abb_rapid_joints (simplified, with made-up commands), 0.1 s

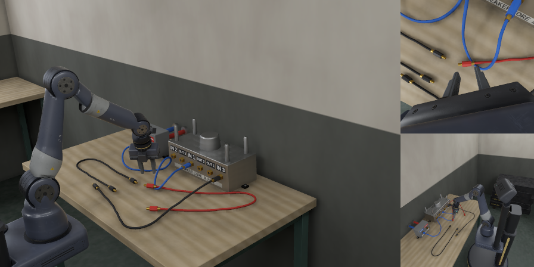R joints 13 26 98 16 47 -60, 492 -58 95, 22 15 -96, 60 -80 1, 36. Torso joints 448. Base. Camera -654 -1455 938, 67 65 -36, 67 -74 -6
MoveAbsJ [13.5,25.9,98.2,15.8,46.7,-60.2], v10, fine, tool0;
g_MoveTo 36.2;
Set_torso [447.9];
Set_base [0.0,0.0,0.0];

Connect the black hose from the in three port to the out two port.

MoveAbsJ [7.7,22.5,103.9,17.6,46.6,-68.7], v400, fine, tool0;
Set_base [-0.3,0.0,0.0];
